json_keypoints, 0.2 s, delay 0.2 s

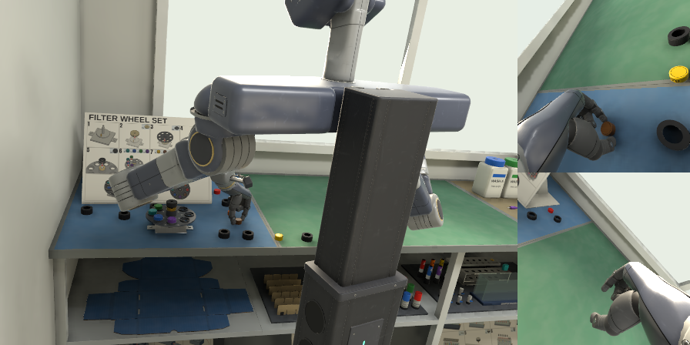R 373 -419 217, 0 0 -100, 100 0 0, 25, tips 15 19 124, 15 75 125, 6 44 74, -10 40 66, -21 39 59. L 482 -57 16, 0 0 -100, -41 91 0, 16, tips 15 -25 124, 15 -68 125, 6 -43 74, -10 -40 66, -22 -39 60. Base. Camera -666 556 613, 82 -48 -32, -47 -88 11
{"right": {"points": [373.2, -419.2, 336.6, 350.6, -419.1, 216.6, 395.9, -419.1, 216.6], "thumb": [15.2, 18.9, 124.3], "index": [15.3, 74.8, 125.5], "middle": [6.3, 43.5, 74.2], "ring": [-10.3, 40.0, 66.1], "little": [-21.2, 39.3, 59.2]}, "left": {"points": [481.8, -57.3, 135.5, 474.1, -40.4, 15.6, 489.0, -73.3, 15.4], "thumb": [15.4, -24.6, 124.4], "index": [15.4, -68.1, 125.5], "middle": [6.5, -43.3, 73.8], "ring": [-9.9, -39.8, 65.8], "little": [-21.6, -38.7, 59.9]}, "base": [0.0, 0.0, 0.000]}

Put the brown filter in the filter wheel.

{"right": {"points": [373.1, -419.0, 336.7, 350.7, -419.0, 216.7, 395.7, -418.9, 216.7], "thumb": [15.0, 18.7, 124.3], "index": [15.3, 74.3, 125.4], "middle": [6.3, 43.6, 74.4], "little": [-20.8, 39.3, 59.2]}, "left": {"points": [481.5, -57.4, 135.4, 477.3, -47.9, 15.5, 485.5, -66.1, 15.4], "thumb": [15.4, -30.3, 123.6], "index": [15.8, -61.3, 124.9], "middle": [6.4, -43.4, 74.0], "little": [-21.4, -38.7, 59.9]}, "base": [0.0, -0.2, 0.000]}
